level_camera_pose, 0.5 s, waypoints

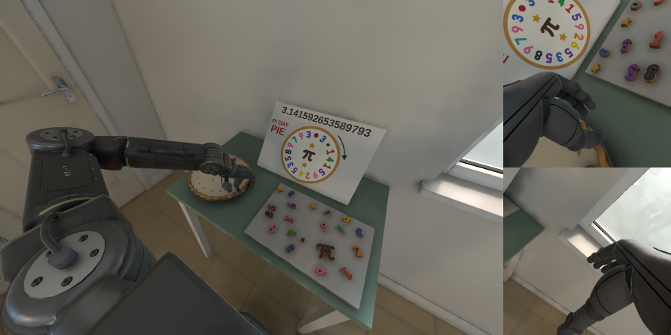R 528 257 124, 0 100 0, 57 0 82, 81, tips 13 -10 103, 18 89 104, 3 90 105, -11 90 102, -24 88 86. L -27 498 410, -1 100 0, -85 -1 -53, 28, tips 12 -19 105, 20 -59 105, 5 -60 105, -8 -33 55, -18 -33 50. Base. Camera 585, 0 69 72, 100 0 0
R632564281500600500557500582081t500500500i500500500m500500500r500500500l500500500 L493625353499600500415499447028t500500500i500500500m500500500r500500500l500500500 B500500500

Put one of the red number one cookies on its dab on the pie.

L529628334499600500437500423027m500501500
